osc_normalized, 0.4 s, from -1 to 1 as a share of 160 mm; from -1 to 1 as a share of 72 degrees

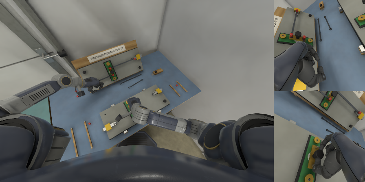R 317 34 76, 0 0 -100, 94 33 0, 11, tips 18 29 107, 20 64 108, 7 45 63, -10 43 56, -22 42 51. L 442 281 109, 0 0 -100, -71 71 0, 8, tips 17 -31 106, 18 -64 108, 6 -43 74, -10 -40 66, -22 -39 59. Base. Head 0 60. Camera 100 1 692, 50 0 -87, 0 -100 0

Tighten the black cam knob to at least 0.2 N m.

[0.005, 0.006, 0.010, -0.001, 0.002, 0.256, 0.65, -0.012, -0.085, 0.029, 0.002, 0.088, 0.027, 0.000, 0.000, 0.000, 0.000, 0.000, 0.000, 0.000, 0.000, 0.000, -0.002, 0.002, 0.000, 0.000, 0.000, 0.000, 0.84, 0.000, 0.000, 0.000, 0.000, 0.000, 0.000, 0.000, 0.000, 0.000, 0.000, 0.000, 0.000, 0.000, 0.000, 0.000, 0.000, 0.000, 0.000, 0.000, 0.000]
